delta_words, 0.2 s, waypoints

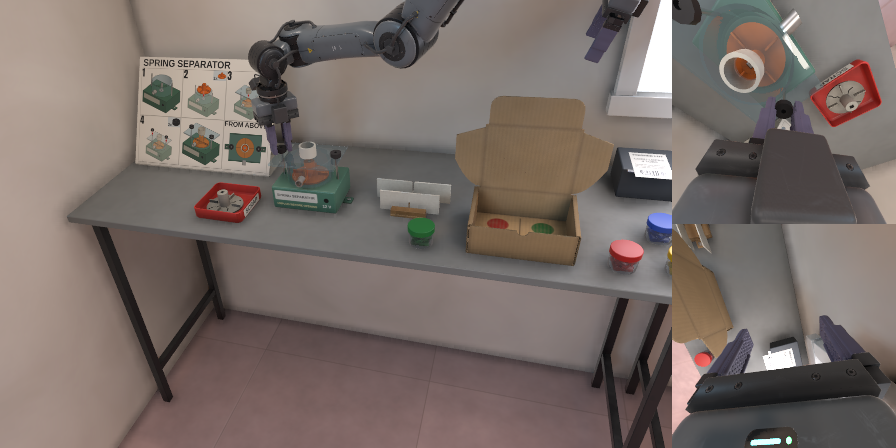R 512 362 1120, -22 94 26, 34 -17 92, 94. L -172 563 1143, 1 100 0, -92 1 -38, 25. Base. Camera 697, -4 57 82, 100 7 0

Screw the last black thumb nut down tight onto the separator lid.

R right 0 L cw 1 close 6 B500500500
